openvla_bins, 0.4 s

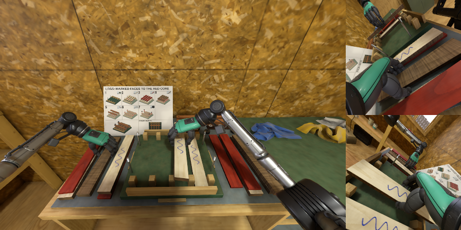R 27 126 507, -21 83 52, -98 -17 -13, 42, tips 15 15 124, 21 71 125, 4 71 125, -13 71 122, -27 67 109. L -330 193 567, 4 85 52, -100 5 1, 52, tips 15 -13 124, 21 -80 125, 4 -80 125, -12 -81 122, -27 -83 109. Base. Head 0 26. Camera 871, 0 -85 -52

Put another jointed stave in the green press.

127 129 128 127 127 129 71 128 128 128 128 128 128 128 128 128 128 128 128 128 128 128 128 128 128 128 128 128 138 128 128 128 128 128 128 128 128 128 128 128 128 128 128 128 128 128 128 128 128
